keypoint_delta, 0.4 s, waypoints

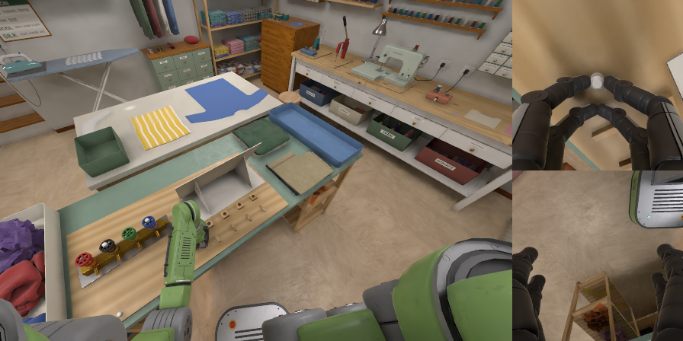R 486 664 46, 0 100 0, -99 0 -10, 126, tips 18 -74 147, 18 74 147, -18 74 147, -18 -74 147. L -236 826 297, 0 100 0, -4 0 100, 11, tips 18 13 146, 18 -15 146, -18 -5 146, -18 6 146. Base. Camera 850, 0 76 65, 100 0 0

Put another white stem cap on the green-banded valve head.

R500500500500500500500500500i500500500m500500500r500500500 L385416501499501490498501513t500493497i500510496m500509496r500491496 B500500500
